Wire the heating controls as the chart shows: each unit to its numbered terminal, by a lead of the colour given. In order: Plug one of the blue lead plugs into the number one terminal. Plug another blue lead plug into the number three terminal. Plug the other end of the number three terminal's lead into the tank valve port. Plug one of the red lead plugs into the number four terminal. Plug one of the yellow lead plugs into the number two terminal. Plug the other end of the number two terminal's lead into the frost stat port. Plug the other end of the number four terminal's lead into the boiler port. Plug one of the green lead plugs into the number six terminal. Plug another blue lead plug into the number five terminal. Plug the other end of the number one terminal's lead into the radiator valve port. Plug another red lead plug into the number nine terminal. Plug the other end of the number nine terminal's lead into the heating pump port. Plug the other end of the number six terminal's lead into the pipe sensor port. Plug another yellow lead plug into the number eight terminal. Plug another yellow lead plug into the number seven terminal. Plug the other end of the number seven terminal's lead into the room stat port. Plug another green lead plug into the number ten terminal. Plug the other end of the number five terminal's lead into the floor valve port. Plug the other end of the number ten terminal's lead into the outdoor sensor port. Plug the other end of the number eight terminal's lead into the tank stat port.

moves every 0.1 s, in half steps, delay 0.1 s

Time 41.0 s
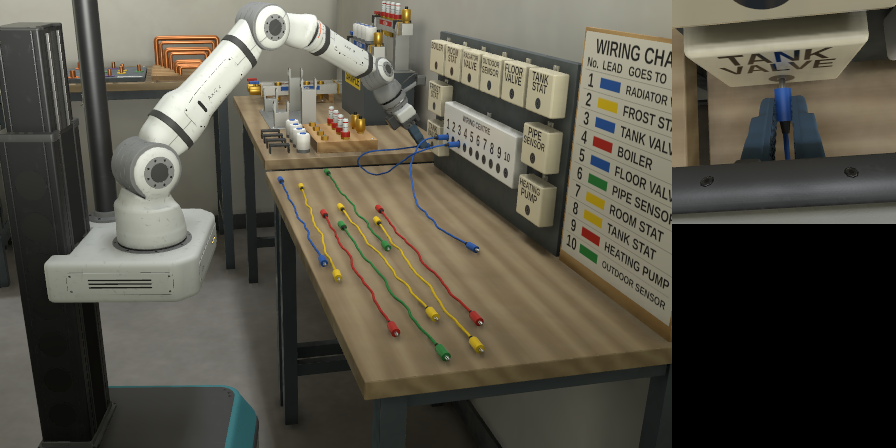C520 R557616721556582512522500402012e458535657

R526502504501500496500
R528504504
R528504504503500494500
R524504504
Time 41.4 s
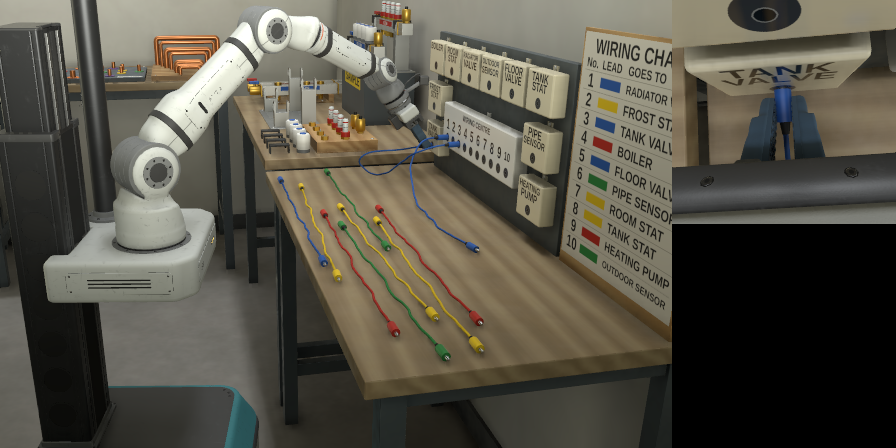C520 R559616721556582512522499402012e459537658

hold
hold
R510502502500500498500
R498500498500500500500
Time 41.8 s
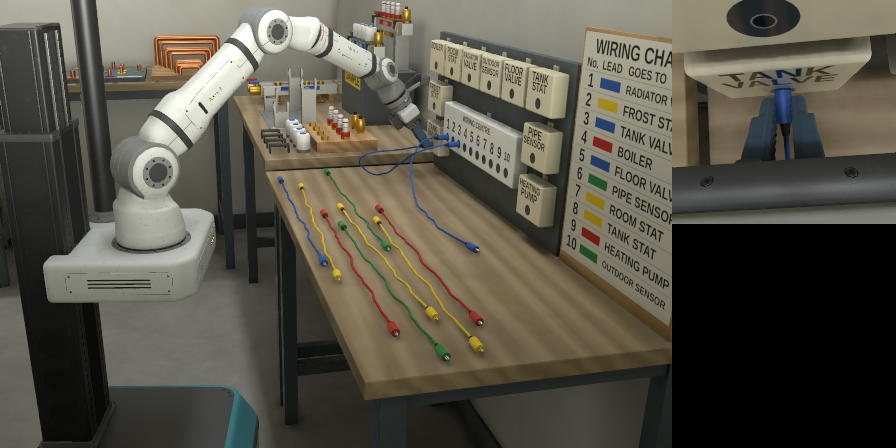C520 R559616721556582512522500402011e460537658

R494500497500500500500
hold
hold
R496500497500500502511
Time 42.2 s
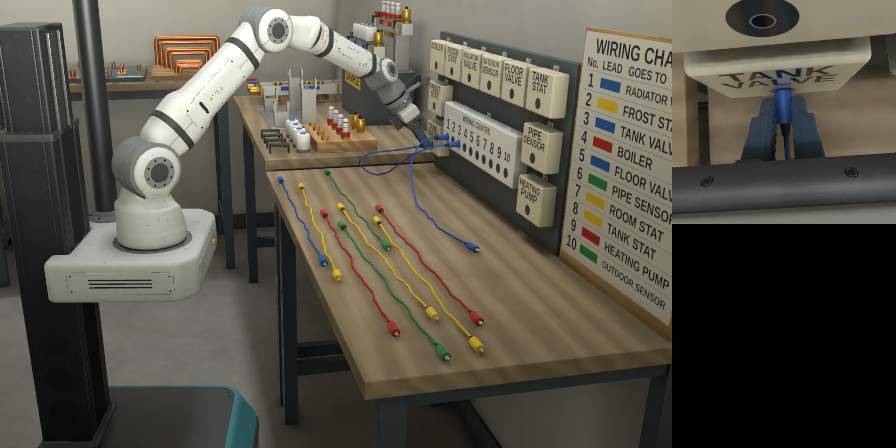C520 R559616721556582513522500402011e459537658

hold
hold
hold
R494494499
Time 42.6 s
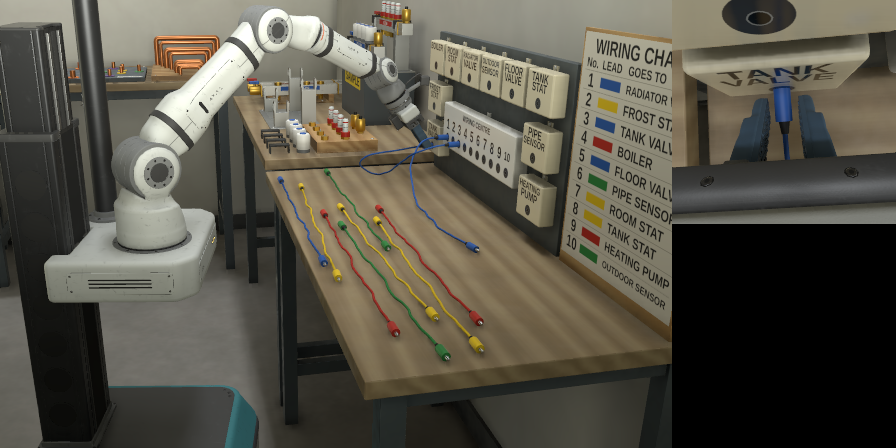C520 R559616721555582513522500402022e459537658

R481476495
R463456488500496500500
R446448473500484500500
R438456460500472500500
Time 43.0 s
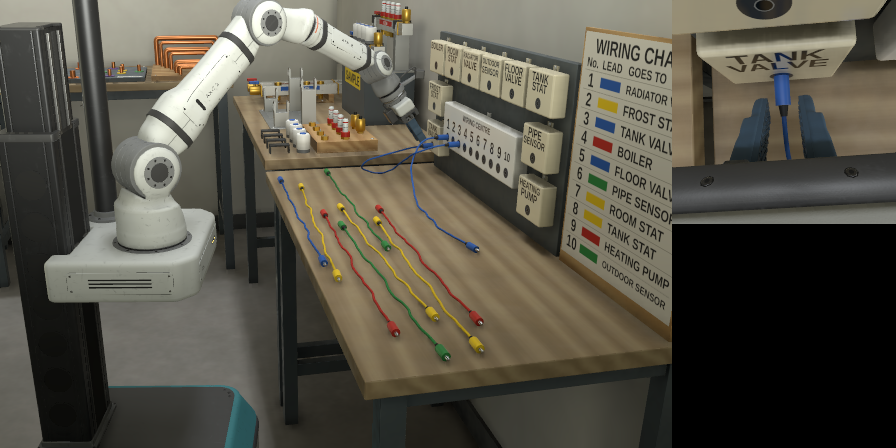C520 R554610719555582514524500403022e456533656

R439468448500464500500
R447476441500462500500
R455484436500462500500
R460488431500462500500
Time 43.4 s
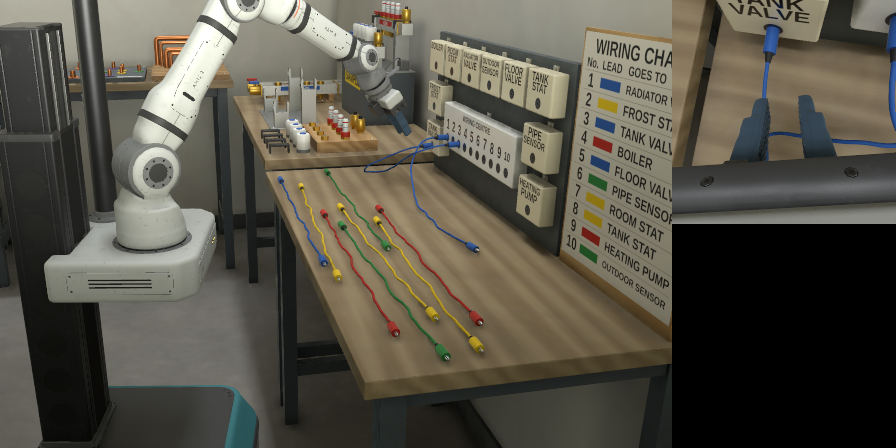C520 R542604709550582527547500412022e446519644

R465494430498462500500
R469496426498460502500
R473498425500460502500
R476502423500460502500
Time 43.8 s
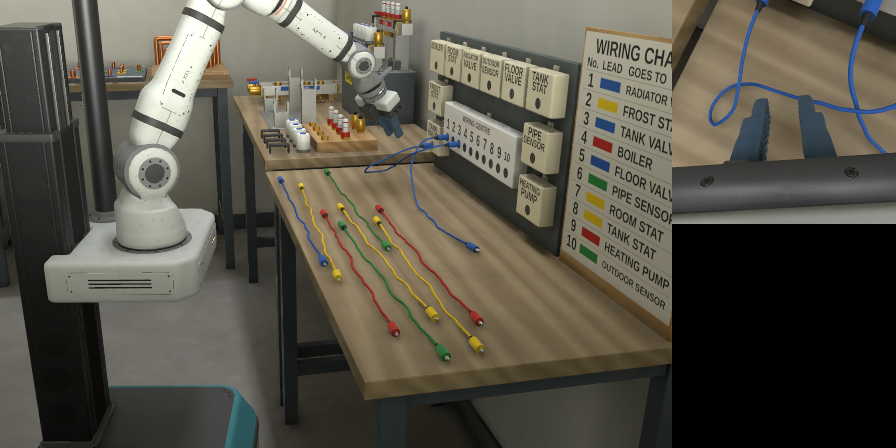C520 R535603694541582539569500428022e440512632

R478504424500460500500
R482506424500460500500
R484510423500460500500
R486512421500460500500
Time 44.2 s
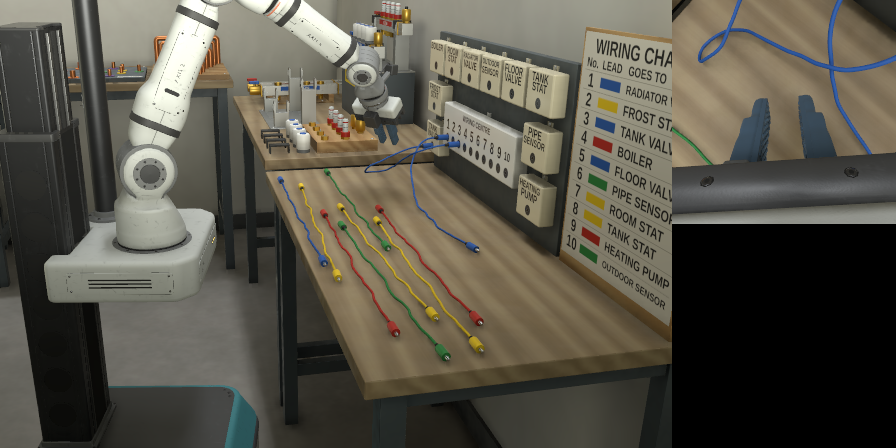C520 R531604678529582549586500449022e438510623

R486514421500460500500
R488518421500462500500
R490522423500462500500
R492526424498462500500
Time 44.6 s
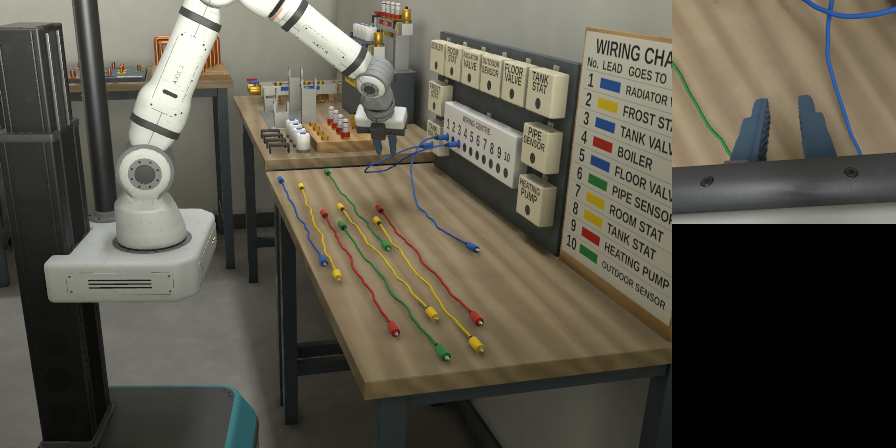C520 R528607662515582556597500474022e441510617

R492530424498460500500
R492532424500460502500
R492536426500462502500
R489538427500462500500
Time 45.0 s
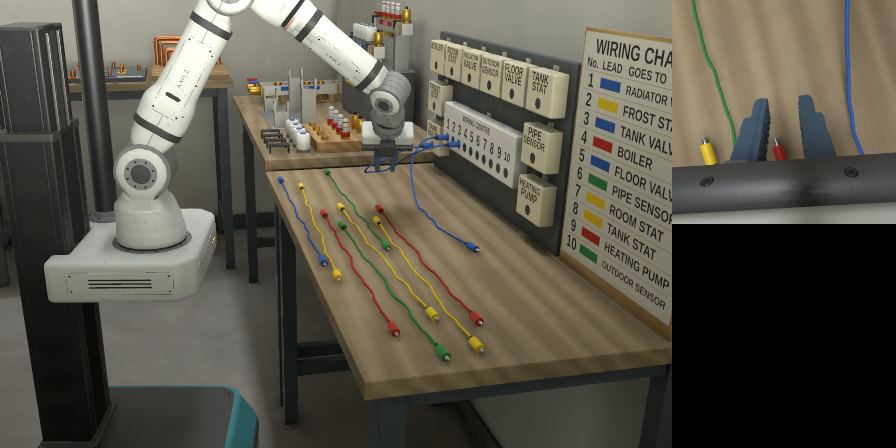C520 R527613647499582557600500502022e448514611

R486540433500468500500
R485538439500474500500
R492524462
R496508485500494500500
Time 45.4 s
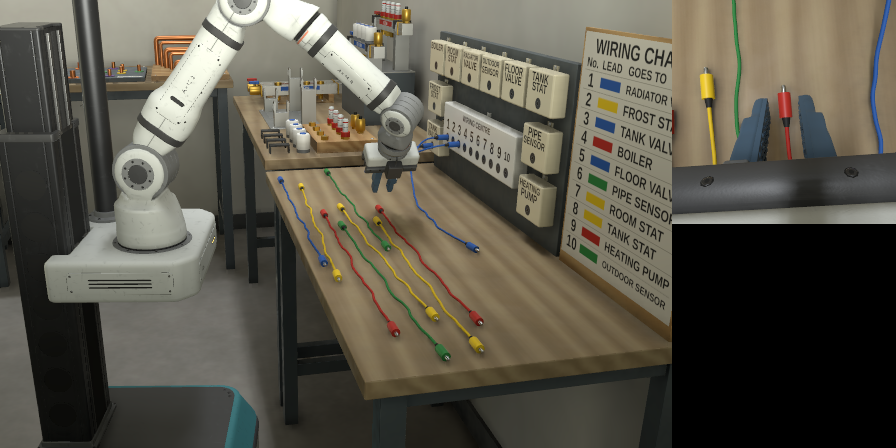C520 R524621634487582556597500523022e456518606

hold
hold
R500520512498502500500
R499538520
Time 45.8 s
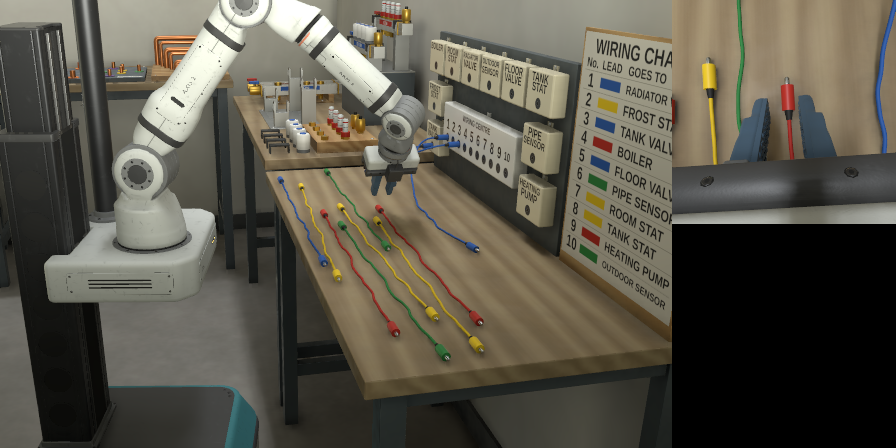C520 R524621633487582556597500524022e457519605

R499544520
R498536510500502500500
R499530504
R500526502
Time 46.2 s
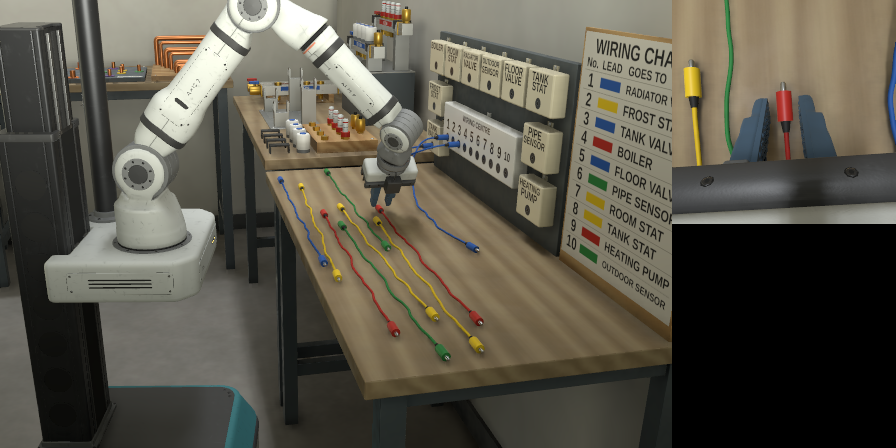C520 R524630636487582556597500523022e460521606

R500516500
hold
hold
R500500500500500500477
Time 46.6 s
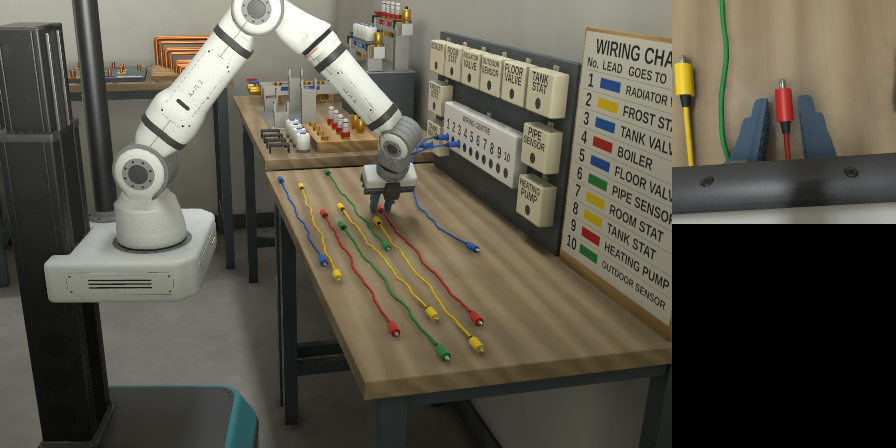C520 R524632636487582556597500522022e462523606

hold
hold
hold
hold
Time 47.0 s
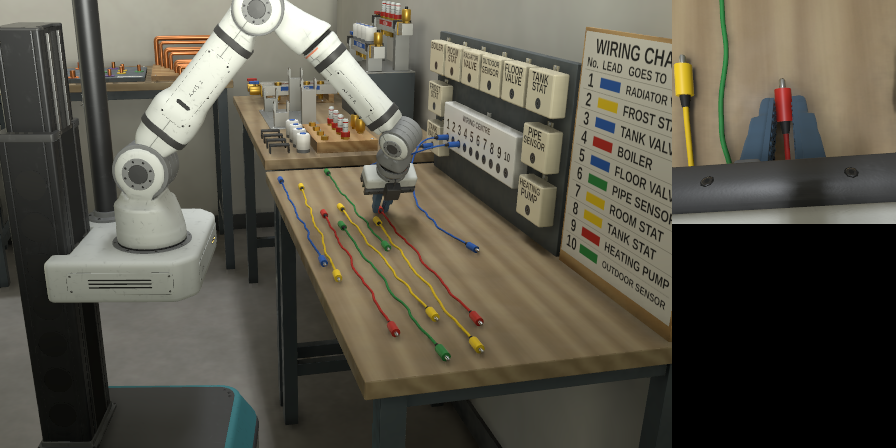C520 R524633636487582556597500522011e462523606

hold
R502470500500502500500
R504442503500506500500
R509430509500516500500
R514440516500528500500
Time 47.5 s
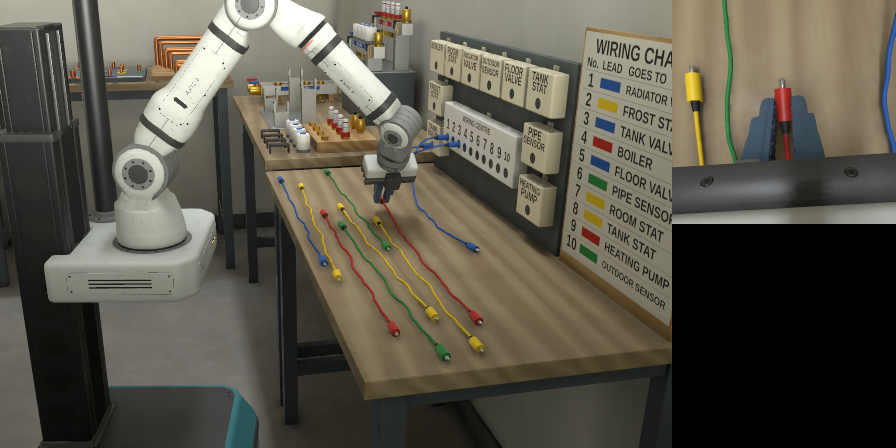C520 R524625637489582556598500519011e459520607

R519452521500536500500
R519460521500538500500
R521466522502538500500
R523470524502538500500
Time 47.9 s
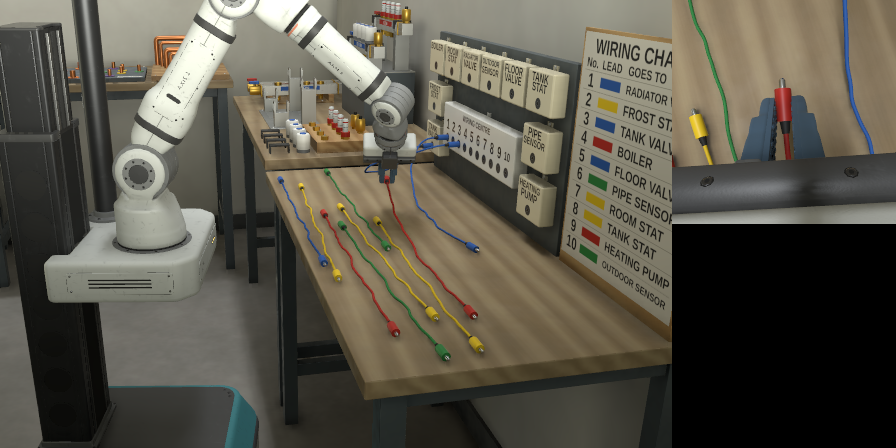C520 R528616641503582557600500495011e451515608

R524472526500538498500
R526472526498538498500
R528474525500538500500
R528476527500538500500
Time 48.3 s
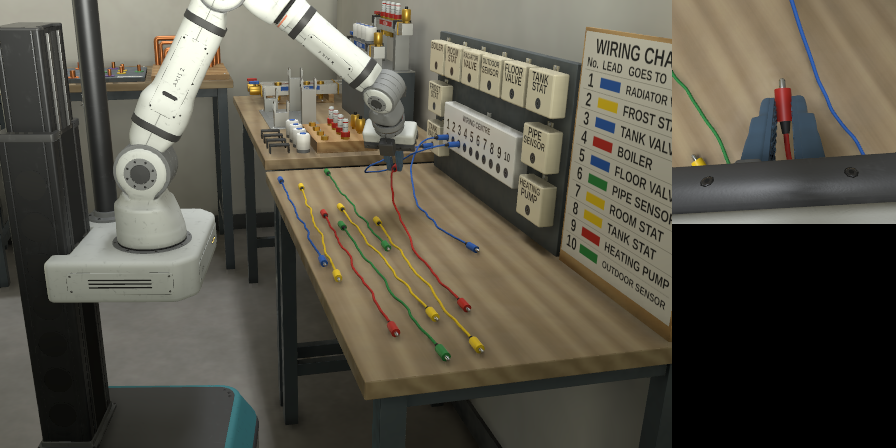C520 R533610646518582554595499469011e445512610

R530480527500538500500
R530480527500538498500
R532482527500538498500
R532486527500538500500
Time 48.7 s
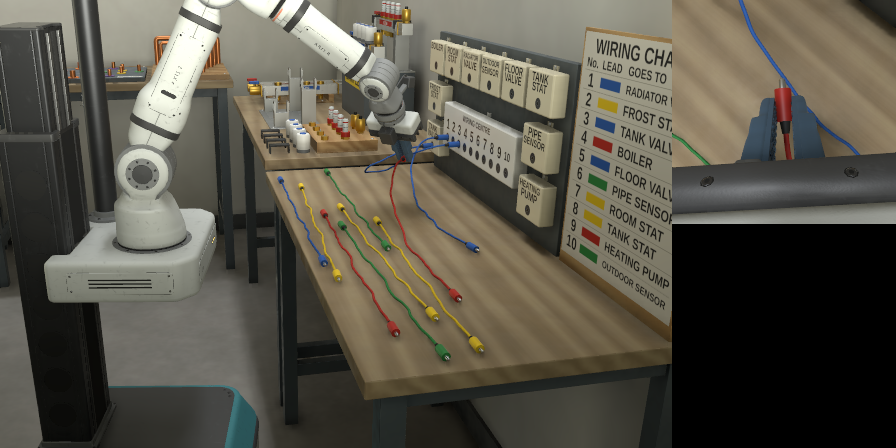C520 R540606651532582548583500444011e442510613

R532488527500538500500
R534490526500538500500
R535492524500538500500
R535494524500538500500
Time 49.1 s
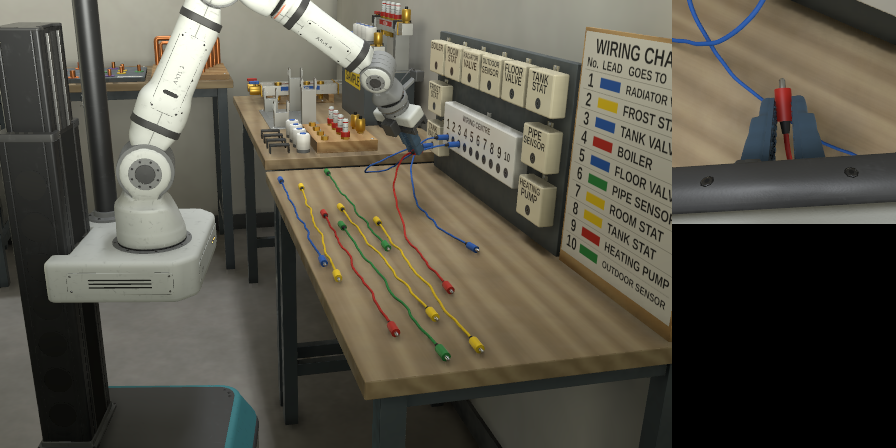C520 R546603657543582537565500424011e441510617

R537496524500538498500
R537496524500538498500
R539500520500538500500
R540502518500536500500
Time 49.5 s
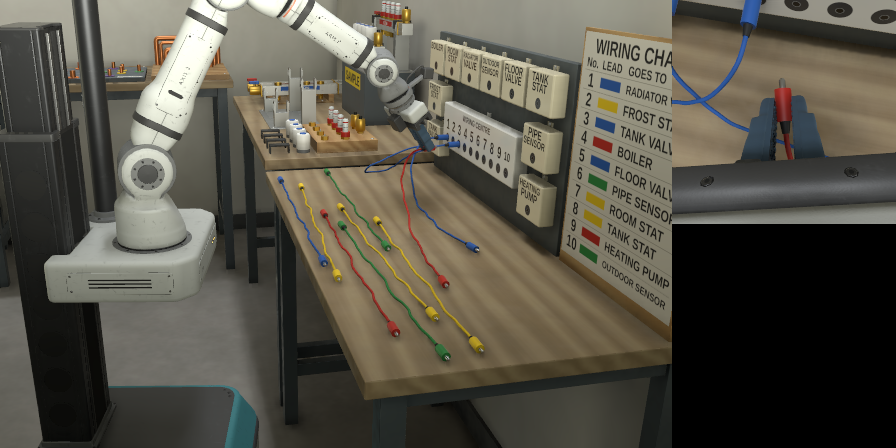C520 R554603661552582525543500410011e444512622

R544506517500534498500
R544508515502528498500
R529506509502518500500
R512502502
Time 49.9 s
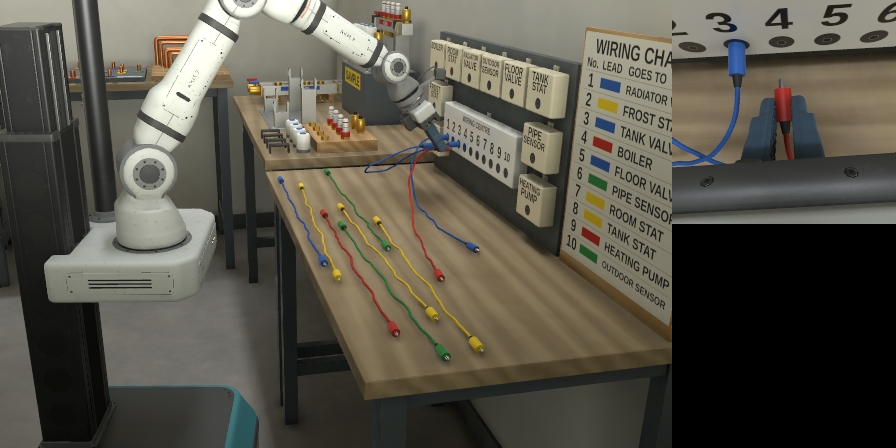C520 R562604665556582513523500403011e450516627

hold
hold
hold
hold
hold
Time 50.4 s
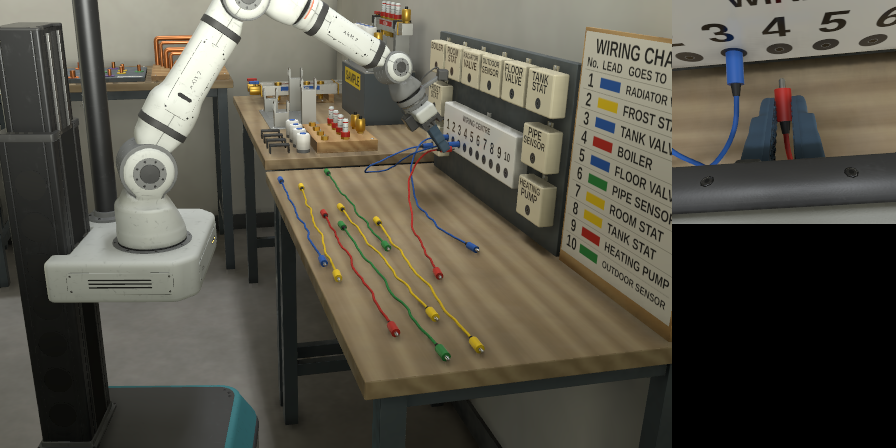C520 R563604665556582513522500402011e451517628

R510498504500500502500
R519496505
R527496506500498502500
R528498504
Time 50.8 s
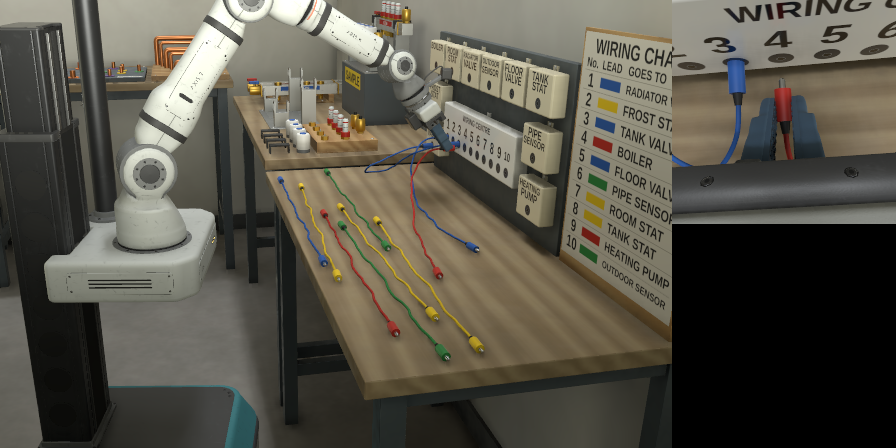C520 R565604665555582513522500402011e453518628

R525500506
R521502505500502498500
R519502505
R519502505501500496500
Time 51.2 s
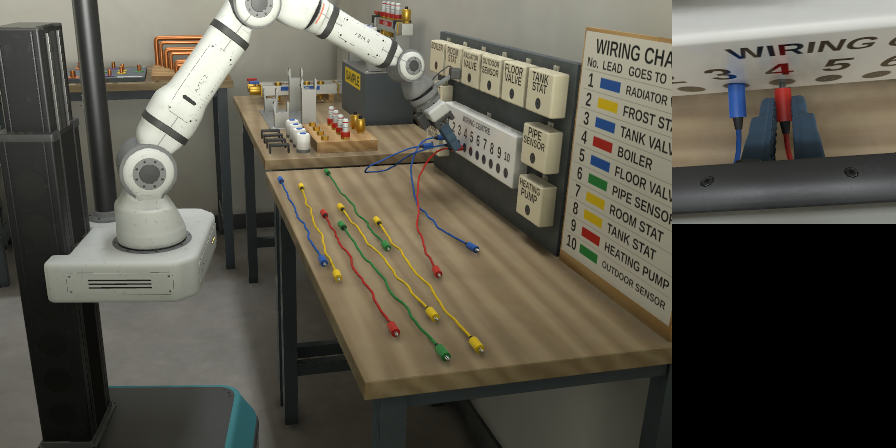C520 R570604666555582512522500402011e456521629

R519502505
R517502505
R517502505501500496500
hold
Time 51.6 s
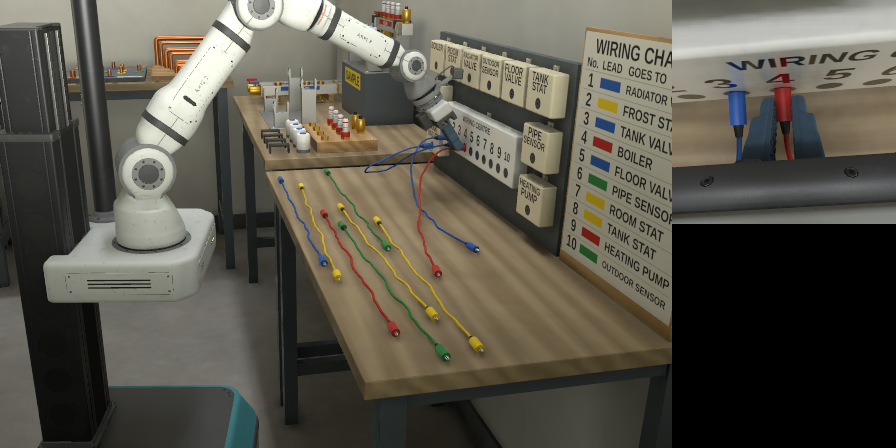C520 R571604667555582512522500402011e458522630

hold
R506500501500500498500
R496498499500500502500
R494498499
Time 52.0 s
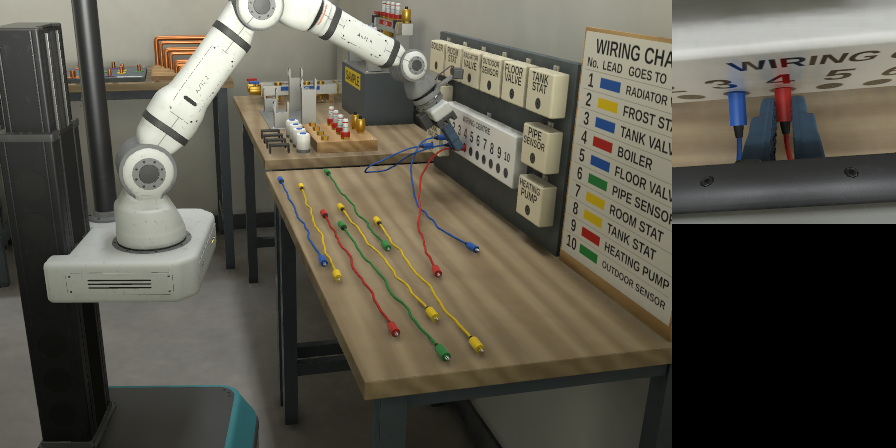C520 R571604667555582512522500402011e458522630

hold
hold
R494498499500500502511
hold
hold
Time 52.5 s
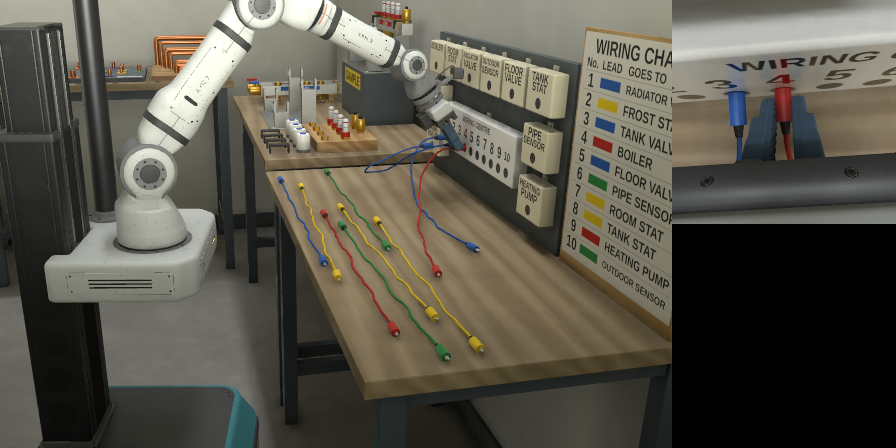C520 R571604667555583512522500402014e457522630

hold
R490488496500498500500
R471464491500496500500
R454448483500488498500
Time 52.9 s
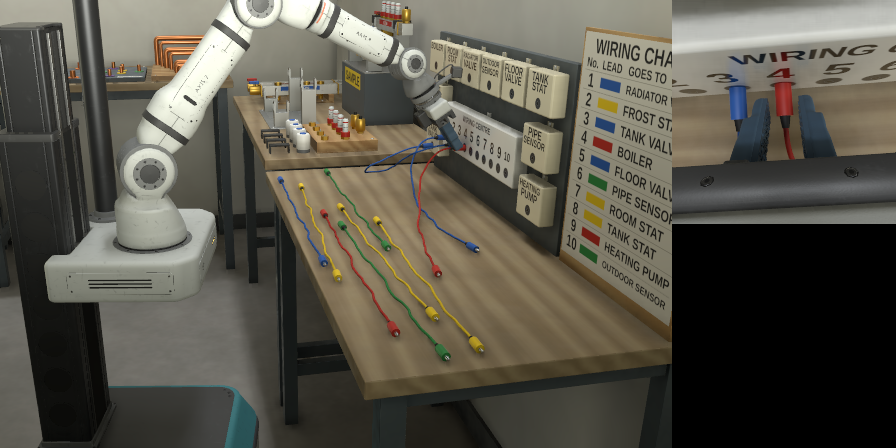C520 R569602666554583512523500403022e457521629

R444452473500476500500
R443470463500464500500
R446482459500460500500
R450492456500460500500
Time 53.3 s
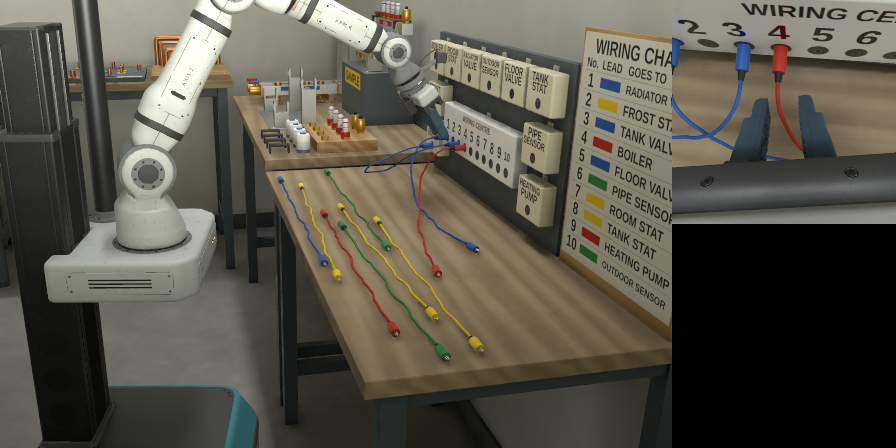C520 R558594660552583522540500408022e446514623

R453500454500458500500
R455506452500458500500
R455510450500458500500
R457516451500458502500
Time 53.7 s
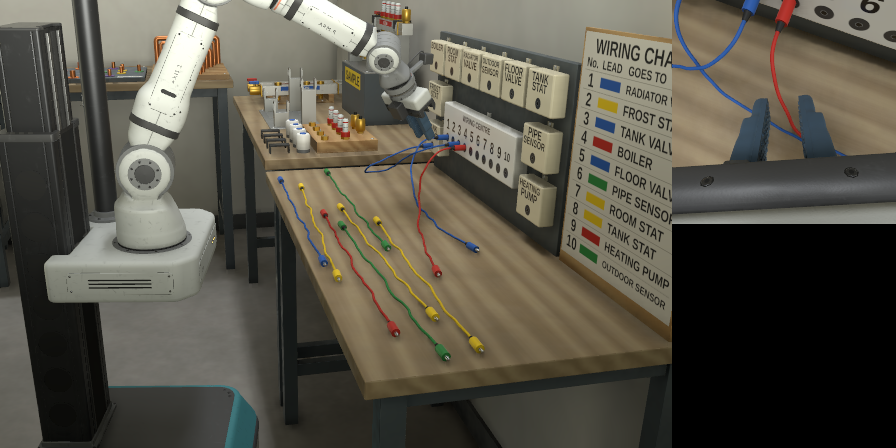C520 R549594651544582536564500423022e439510616

R460520449500458502500
R463524450500458500500
R463526450500460500500
R463530450500460500500
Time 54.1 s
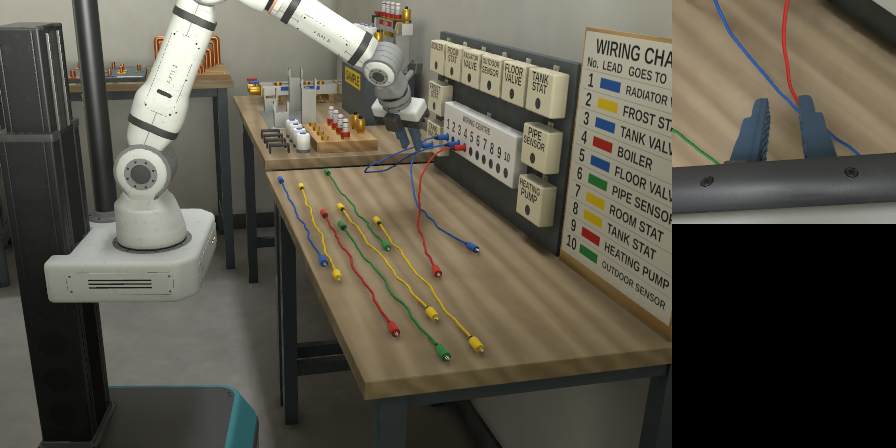C520 R541598641531582548584500445022e439509611

R465532450500458500500
R467534450500458500500
R469534451500458500500
R469538453500460500500
